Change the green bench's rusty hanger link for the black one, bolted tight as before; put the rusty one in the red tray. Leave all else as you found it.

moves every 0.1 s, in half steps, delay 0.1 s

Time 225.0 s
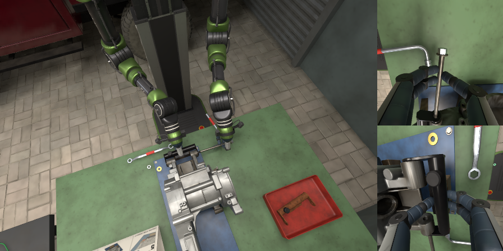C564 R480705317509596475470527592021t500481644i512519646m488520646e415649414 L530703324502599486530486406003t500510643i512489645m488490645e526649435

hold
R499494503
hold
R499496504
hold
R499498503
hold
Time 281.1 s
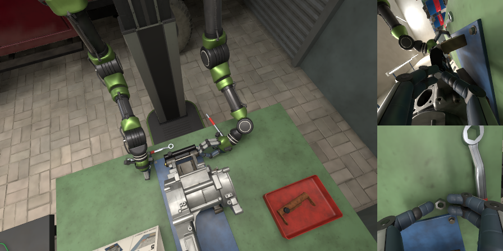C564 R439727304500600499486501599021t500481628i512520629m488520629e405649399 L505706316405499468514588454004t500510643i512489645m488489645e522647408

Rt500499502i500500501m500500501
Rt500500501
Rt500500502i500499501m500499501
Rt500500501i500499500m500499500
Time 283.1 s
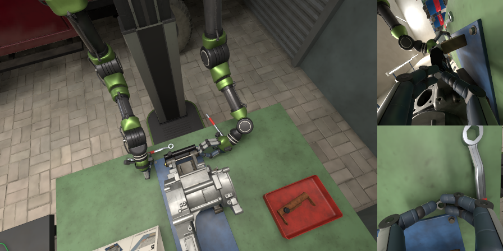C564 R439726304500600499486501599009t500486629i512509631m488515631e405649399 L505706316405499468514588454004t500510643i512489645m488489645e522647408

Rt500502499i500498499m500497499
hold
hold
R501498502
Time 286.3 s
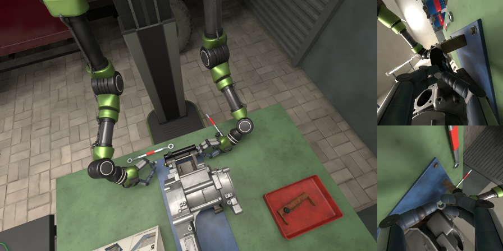C564 R451709298577549540503434575008t500486629i512509631m488514631e409648372 L505706316405499468514588454004t500510643i512489645m488489645e522648409

R534480500547526448500
R537484503539520457500
R533488505532516467500
R523492506519510480500
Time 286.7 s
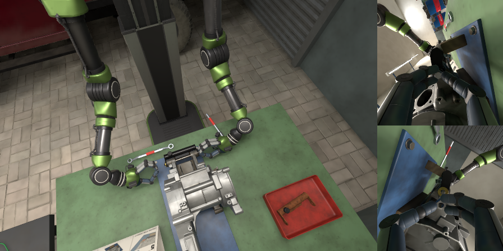C564 R456704297593512535490417555008t500486629i512509631m488514631e408646365 L505706316405499468514588454004t500510643i512489645m488489645e522648409

hold
hold
hold
hold
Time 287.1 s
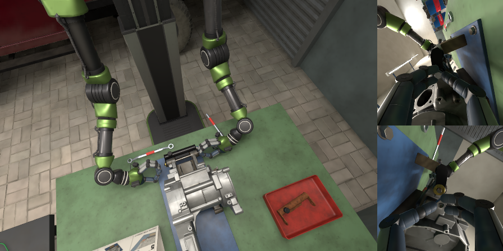C564 R459703297595500532484414548008t500486629i512509631m488514631e408646363 L505706316405499468514588454004t500510643i512489645m488489645e522648409

hold
hold
hold
hold
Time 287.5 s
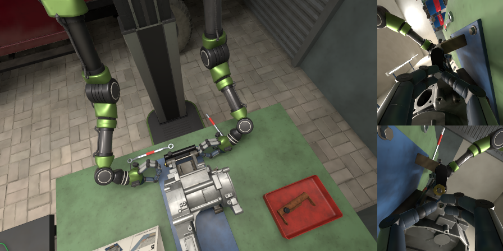C564 R459703297595500532484414548008t500486629i512509631m488514631e408646363 L505706316405499468514588454004t500510643i512489645m488489645e522648409

hold
R502502508
R504506513499500498500
R508508519497500499500
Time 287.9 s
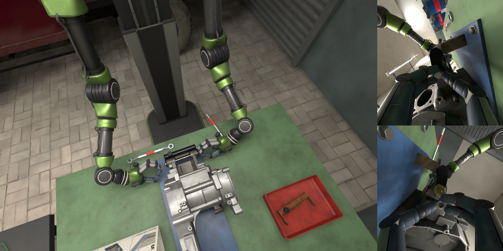C564 R459703297595500532484414548008t500486629i512509631m488514631e408646364 L505706316405499468514588454004t500510643i512489645m488489645e522648409

R508508519
R507508517496500499500
R505506515497500499500
R505502511
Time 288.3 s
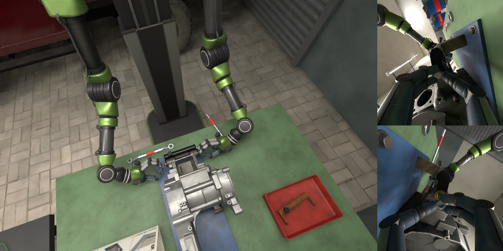C564 R460705300595500532484414549008t500486629i512509631m488514631e408646366 L505706316405499468514588454004t500510643i512489645m488489645e522648409

R507500508499500498500
R508498504495500497500
R506500505
R505498503500500500500
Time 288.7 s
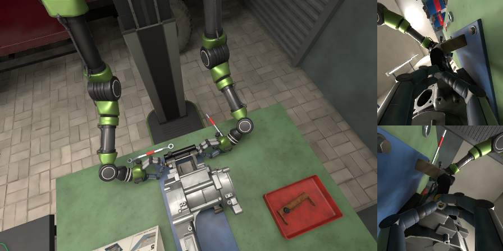C564 R461705301595500532483415550008t500486629i512509631m488514631e408646367 L505706316405499468514588454004t500510643i512489645m488489645e522648409

R503498503512500505500
R503498503533500511500
R503498503551500518500t500503499i500499500m500497498
R503498503565500522500m500496498
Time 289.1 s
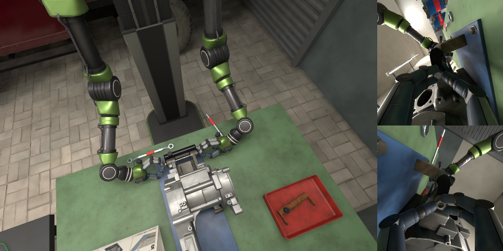C564 R462705301595500532484412546008t500486629i512509631m488514630e408646366 L505706316405499468514588454004t500510644i512489645m488489645e522647408

R503500503572500524500t500504499
R503500503575500525500
R501500504575498525500i500498499m500496497
R501498504575498527500
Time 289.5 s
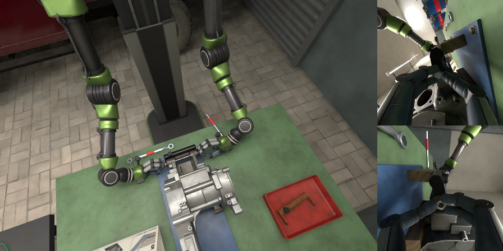C564 R462705302595499531496400509008t500486629i512509631m488514630e409645361 L505706316405499468514588454004t500510644i512489645m488489645e522647408

R501498504575498525500
R501498504575498527500
R501498504572498524500
R499498503551498518500
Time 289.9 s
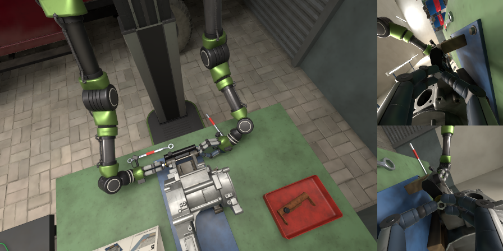C564 R462705302595499531510406467008t500487629i512510631m488514630e410641350 L505706316405499468514588454004t500510644i512489645m488489645e522647408

R496500501
hold
R496500501503500501500
hold
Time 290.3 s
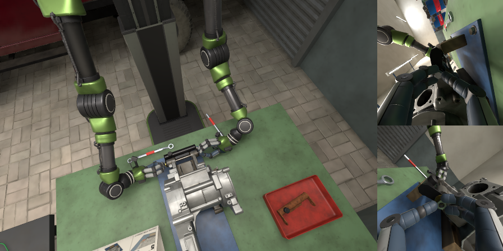C564 R462705302595499532517417447008t500487629i512510632m488515630e410637342 L505706316405499468514588454004t500510643i512489645m488489645e522647409

hold
hold
hold
hold
hold
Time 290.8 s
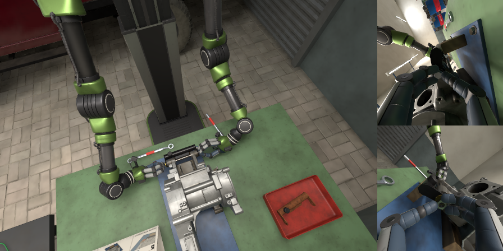C564 R462705302595499532517417447008t500487629i512510632m488515630e410636342 L505706316405499468514588454004t500510643i512489645m488489646e522648409

hold
hold
hold
hold
hold
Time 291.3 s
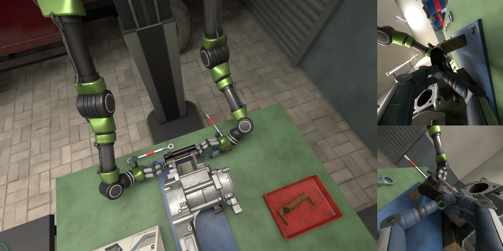C564 R461705302595499532517417447008t500487629i512510632m488515630e410636342 L505706316405499468514588454004t500510643i512489645m488489646e522648409

hold
hold
hold
hold
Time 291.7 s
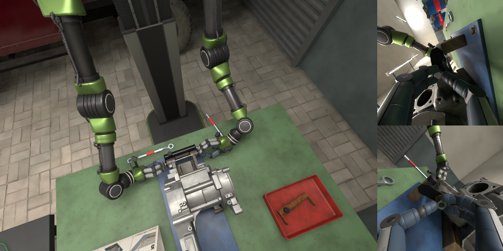C564 R461705302595499532517417447008t500487629i512510632m488515630e410636342 L505706316405499468514588454004t500510643i512489645m488489646e522648409

R496498499
hold
hold
hold
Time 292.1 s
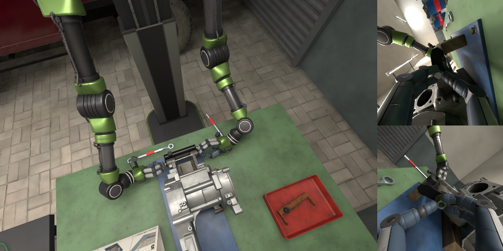C564 R461705302595499532517417447008t500487629i512510632m488514630e410636342 L505706316405499468514588454004t500510643i512489645m488489646e522648409

hold
Ri500496497m500495498
hold
hold
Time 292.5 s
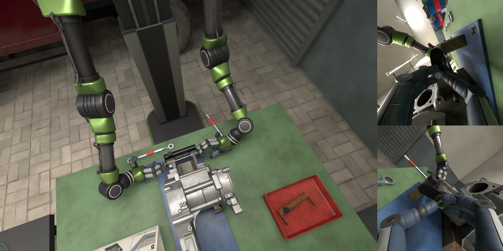C564 R461705302595499532517417447008t500487629i512510632m488514630e410636342 L505706316405499468514588454004t500510643i512489645m488489646e522648409

hold
R498500501i500496498
Rt500501499i500498499m500498499
Rt500499500i500501500m500501500
